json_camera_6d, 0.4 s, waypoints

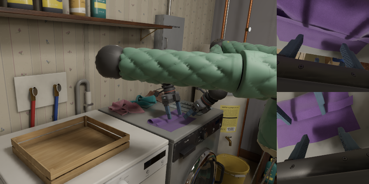R 279 125 1119, -50 62 60, 71 -11 70, 70. L 201 126 1142, 22 97 2, 69 -17 71, 89. Base. Camera 449, 4 -97 -26
{"right": {"position": [0.279, 0.125, 1.119], "rotation": [-0.503, -0.773, 0.386, 0.707, -0.112, 0.698], "gripper": 0.070}, "left": {"position": [0.201, 0.126, 1.142], "rotation": [-0.690, 0.146, 0.709, 0.688, -0.172, 0.705], "gripper": 0.089}, "base": [0.000, 0.000, 0.000]}

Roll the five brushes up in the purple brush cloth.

{"right": {"position": [0.259, 0.144, 1.112], "rotation": [-0.524, -0.775, 0.353, 0.687, -0.139, 0.713], "gripper": 0.070}, "left": {"position": [0.203, 0.139, 1.143], "rotation": [-0.685, 0.170, 0.709, 0.688, -0.172, 0.705], "gripper": 0.089}, "base": [0.000, 0.000, 0.000]}
